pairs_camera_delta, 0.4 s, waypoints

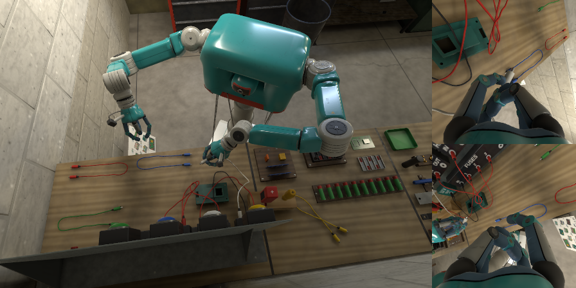R -280 -27 839, 22 84 50, -32 -42 85, 0, tips 0 22 80, 15 0 123, 0 -7 98, -15 0 123. L -36 69 912, -59 52 61, -67 10 -74, 0, tips 0 -22 80, 5 0 120, 0 8 98, -16 0 125. Base. Camera 1860, 1 -42 -91

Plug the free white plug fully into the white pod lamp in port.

R: position x=+0 y=+0 z=+0 rotation rx=+0.0 ry=+0.2 rz=+0.0 thumb thumb_x=+0 thumb_y=+1 thumb_z=+5 index index_x=+0 index_y=+0 index_z=+0 middle middle_x=+0 middle_y=-10 middle_z=-10 ring ring_x=+0 ring_y=+0 ring_z=+0 | L: position x=-2 y=-8 z=-47 rotation rx=+2.0 ry=-7.8 rz=-14.9 thumb thumb_x=+0 thumb_y=-2 thumb_z=+5 index index_x=-14 index_y=+0 index_z=-10 middle middle_x=+0 middle_y=+9 middle_z=-11 ring ring_x=+18 ring_y=+0 ring_z=-9 | base forward=+0 left=+0 turn_left=-0.1
